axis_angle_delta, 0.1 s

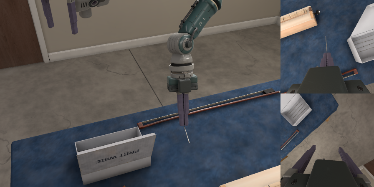R 290 54 304, 0 0 -100, 0 -100 0, 80. L 310 475 101, 35 27 -90, 53 -85 -5, 1. Camera 879 604 692, -69 -33 -65, -44 90 1

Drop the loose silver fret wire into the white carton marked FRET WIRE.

left position: 0.5 -3.2 0.2; rotation: 0.18 0.03 -0.98 10.1; gripper: 0.0
